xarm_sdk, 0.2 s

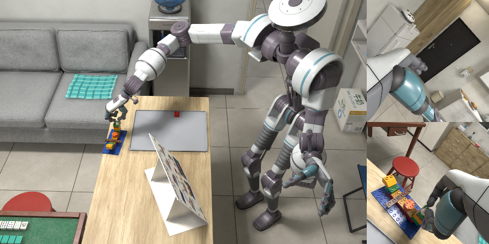R 777 -488 113, -1 0 -100, 94 -35 -1, 0, tips 24 44 133, 27 72 135, 9 54 93. L 542 621 524, 96 21 -16, 22 -98 0, 119, tips 21 14 152, 30 -130 154, 6 -130 154. Base. Camera 1315 1076 1616, -39 -62 -68, -85 53 0
right.set_servo_cartesian([777.3, -488.4, 112.6, -179.6, 0.2, 69.6])
right.set_gripper_position(0)
right.move_thumb(24.2, 44.4, 133.2)
right.move_index(27.1, 72.0, 135.0)
right.move_middle(8.6, 54.4, 93.4)
left.set_servo_cartesian([542.1, 620.5, 524.0, 179.9, -80.9, 12.6])
left.set_gripper_position(850)
left.move_thumb(21.4, 13.6, 151.9)
left.move_index(29.9, -129.6, 153.6)
left.move_middle(5.8, -130.1, 154.5)
base.move(0.0, 0.0, 0.0)

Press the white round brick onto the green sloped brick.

right.set_servo_cartesian([777.6, -487.4, 110.1, -179.6, 0.2, 69.6])
right.move_thumb(24.1, 43.9, 133.6)
right.move_index(27.0, 72.2, 135.1)
right.move_middle(8.6, 55.1, 92.9)
left.set_servo_cartesian([541.8, 620.8, 524.1, 179.9, -80.9, 12.7])
left.move_thumb(21.4, 13.5, 151.9)
left.move_index(29.9, -129.5, 153.6)
base.move(-0.2, 0.0, 0.0)
